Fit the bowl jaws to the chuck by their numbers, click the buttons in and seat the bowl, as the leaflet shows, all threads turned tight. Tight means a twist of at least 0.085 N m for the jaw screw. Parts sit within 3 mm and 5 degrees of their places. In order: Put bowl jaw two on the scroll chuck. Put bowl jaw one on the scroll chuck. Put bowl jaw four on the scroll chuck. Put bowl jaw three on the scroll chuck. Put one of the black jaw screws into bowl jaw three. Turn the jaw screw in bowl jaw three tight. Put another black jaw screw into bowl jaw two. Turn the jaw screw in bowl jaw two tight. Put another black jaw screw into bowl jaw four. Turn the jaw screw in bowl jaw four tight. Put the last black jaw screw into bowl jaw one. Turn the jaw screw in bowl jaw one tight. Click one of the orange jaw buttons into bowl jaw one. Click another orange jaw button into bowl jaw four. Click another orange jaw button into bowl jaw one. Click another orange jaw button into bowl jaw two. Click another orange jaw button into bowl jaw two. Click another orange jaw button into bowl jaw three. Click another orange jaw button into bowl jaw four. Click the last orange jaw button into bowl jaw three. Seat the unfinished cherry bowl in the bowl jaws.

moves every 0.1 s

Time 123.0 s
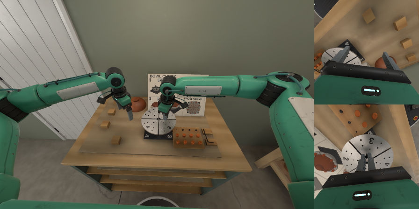C542 R509618347500600500455500411008e598550321 L452608349501600500431501573104e369560306

R494504499 L450498503
L450499503
R501499499 L450499504
L452499504
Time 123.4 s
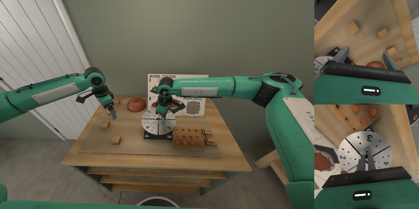C542 R507620347500600500456500410008e596551322 L430608351500600500431501573104e356561293

L463499503
L476499501
L489499500
hold
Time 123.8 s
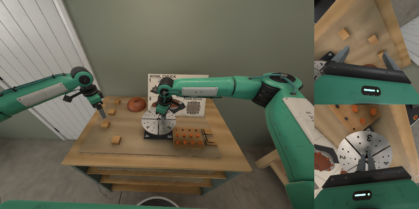C542 R507620347500600500456500410008e597551322 L418608353500600500431500572104e352561286

hold
hold
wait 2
L502498499
R502500499 Le501497503
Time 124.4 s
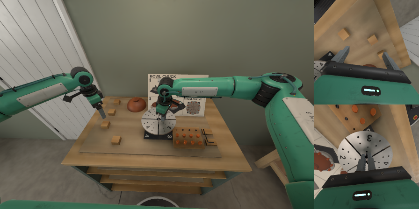C542 R507620347500600500456500410008e596551322 L418608353500600500431500572104e352561286

hold
hold
L501499499
hold
R501501498
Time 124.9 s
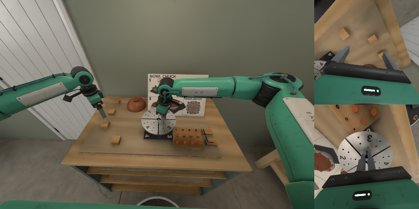C542 R507620347500600500456500410008e597551322 L418608353500600500431500572104e352560286

R501506497
R501510497
R501509498
R501507499
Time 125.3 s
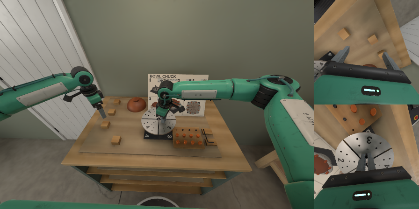C542 R508624347500600500456500410008e596553322 L418608353500600500431500572104e352560286

R501506499
R501505499
R501504499
R501503499
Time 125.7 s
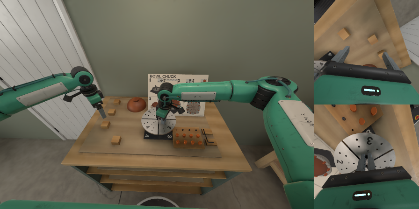C542 R508626347500600500456500410008e596554322 L418608353500600500431500572104e352560286

hold
hold
R501500499500523500500
R501500499500546500500
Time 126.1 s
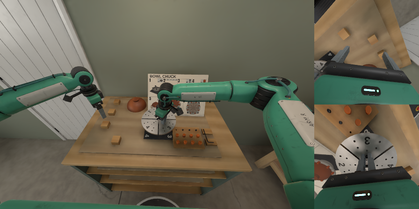C542 R508626347500600500437500423008e596554322 L418608353500600500431500572104e352560286

R501500499499554500500e497499501
R501500499499556500500
R501500499500556500500
R501500499500555500500
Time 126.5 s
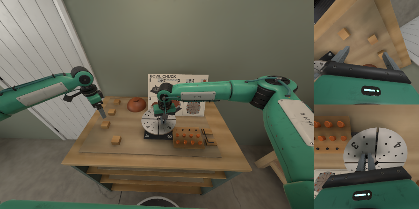C542 R507626347500600500400500495008e596553322 L418608353500600500431500572104e352560286

R502500499500555501500e499497500
R502500499500555501500
R502500499499556500500
R502500499499555500500
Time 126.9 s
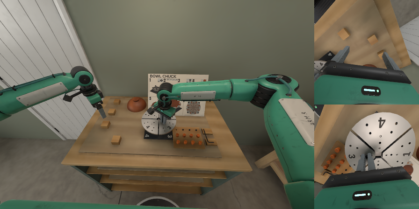C542 R507626347500600500428500570008e596552322 L418608353500600500431500572104e352560286

R502500499500556500500
R502500499500556500500e500497500
R503500499500555501500
R503500499500556500500
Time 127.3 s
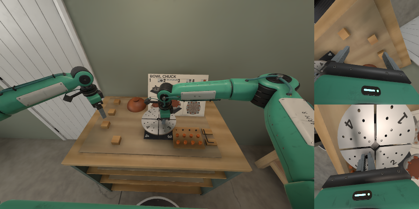C542 R507626347500600500493500600008e596551322 L418608353500600500431500572104e352560286

R503500498499556500500
R503500498499556500500e499496500
R503500498499555500500
R502500498499556500500
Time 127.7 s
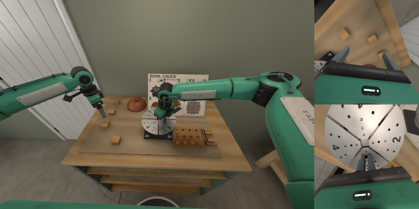C542 R507626347500600500576500565008e596550322 L418608353500600500431500572104e352560286

R502500498499556500500
R502500497499556500500
R502500497499556500500e499496500
R502500497499555500500
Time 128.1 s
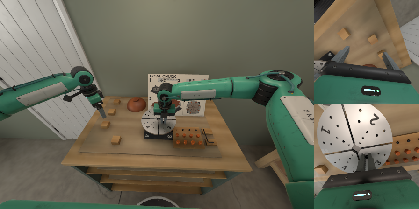C542 R507626347500600501599500487008e595549322 L418608353500600500431500572104e352560286

R502500497499555501500
R501500497499555501500
R501500497499556501500e496497501
R501499497499555500500
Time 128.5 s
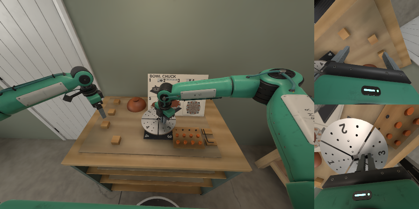C542 R507626347500600501566501425008e595547322 L418608353500600500431500572104e352560286

R501499497499556500500
R501499498499552501510
R500499498499533501508
hold
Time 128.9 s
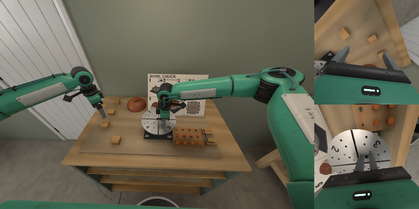C542 R507626347500600500502500400016e594546322 L418608353500600500431500572104e352560286

hold
R501500499500500500500
R501502499
R501503499500496500500
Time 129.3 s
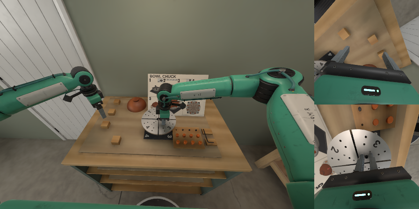C542 R507627347500600500501500400016e594546322 L418608353500600500431500572104e352560286

R501502499500477500500e498502501
R501500499500456500500
R501499499501446500500
R501500499501444500500
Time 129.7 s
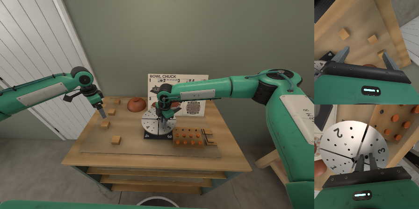C542 R507627347500600500561500421016e594548322 L418608353500600500431500572104e352560286

R501500499501444500500
R502500499501444500500e501504500
R502500499501444500500
R501499500501444500500
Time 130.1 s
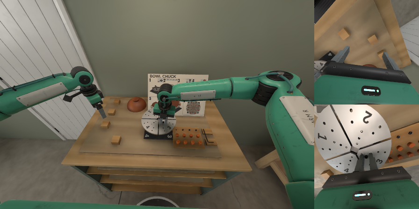C542 R508627347500600500600500492016e595549322 L418608353500600500431500572104e352560287

R501500500501444500500
R501500499501443500500e498503501
R501500499501444500500
R501499499501445500500
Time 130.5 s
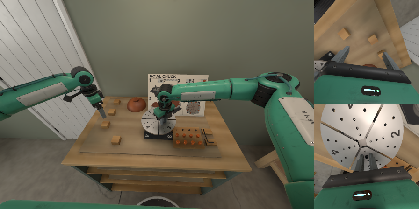C542 R508627347500600500572500569016e595551322 L418608353500600500431500572104e352560287

R501499499500444500500 L501499499
R501500499500444500500
R501499499501443500500e500502500
R501499499501444500500
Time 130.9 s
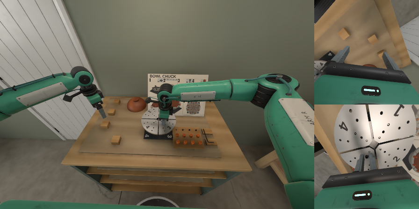C542 R508627347500600500498500600016e595551322 L418608353500600500431500572104e352560286

R501499499501444500500
R501500499501444500500
R501500499500444500500e498501501
R501500499500444499500
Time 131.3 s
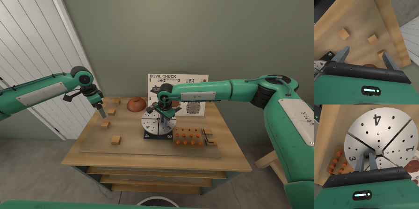C542 R508627347500600500424500565016e596553322 L418608353500600500431500572104e352560286

R501500500501444500500
R501500499501444500500
R501500499501444500500
R501499499501444500500
